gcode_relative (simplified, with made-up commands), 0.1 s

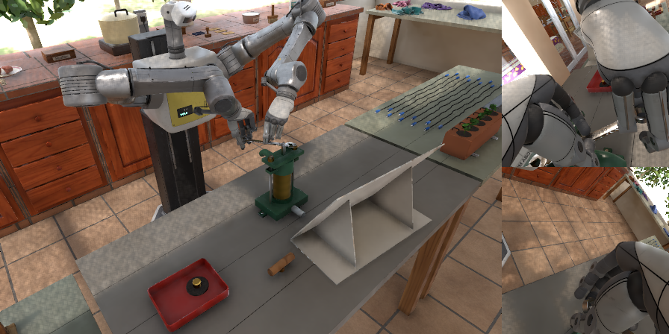R 520 -55 203, 15 9 -98, -48 88 1, 18, tips 16 34 134, 25 68 135, 7 68 136, -11 44 71. L 588 -15 216, -6 -26 -97, -58 80 -18, 0, tips 18 -39 123, 19 -61 125, 7 -49 67, -11 -47 60. Base. Camera 1269 -652 765, -63 53 -57, 65 76 -3

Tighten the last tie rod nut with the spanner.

T1 G91 G1 X0.4 Y0.3 Z0.0 A0.0 B0.0 C0.0 S17.8
T2 G91 G1 X-0.2 Y1.5 Z0.1 A0.0 B0.1 C-1.0 S0.0
